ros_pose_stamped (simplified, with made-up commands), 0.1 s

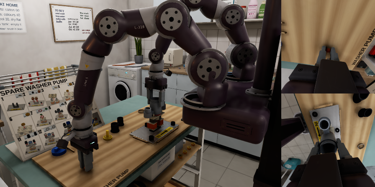R 363 -4 160, 0 0 -100, 100 1 0, 55. L 383 393 30, 0 0 -100, -100 0 0, 18. Base. Camera -159 744 482, 61 -74 -29, -77 -63 -1
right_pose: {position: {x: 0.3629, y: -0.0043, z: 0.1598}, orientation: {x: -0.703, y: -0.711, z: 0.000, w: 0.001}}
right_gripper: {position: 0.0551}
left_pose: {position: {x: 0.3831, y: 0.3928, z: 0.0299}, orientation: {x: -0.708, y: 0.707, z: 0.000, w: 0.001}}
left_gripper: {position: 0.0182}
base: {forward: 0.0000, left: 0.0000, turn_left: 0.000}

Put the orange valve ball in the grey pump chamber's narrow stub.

right_pose: {position: {x: 0.3620, y: -0.0042, z: 0.1478}, orientation: {x: -0.703, y: -0.711, z: 0.002, w: 0.003}}
right_gripper: {position: 0.0397}
left_pose: {position: {x: 0.3840, y: 0.3931, z: 0.0297}, orientation: {x: -0.708, y: 0.706, z: 0.000, w: 0.000}}
left_gripper: {position: 0.0037}
base: {forward: -0.0001, left: 0.0000, turn_left: 0.000}
